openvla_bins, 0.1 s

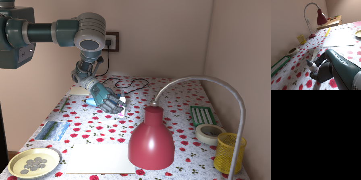R -52 61 1079, 80 52 28, 10 35 -93, 20, tips 15 21 125, 22 53 126, 4 58 124, -13 54 123, -27 52 109. Camera 1249, 4 -93 -36

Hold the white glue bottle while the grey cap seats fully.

129 127 127 126 119 144 12 128 128 128 128 128 128 128 128 128 128 128 128 128 128 128
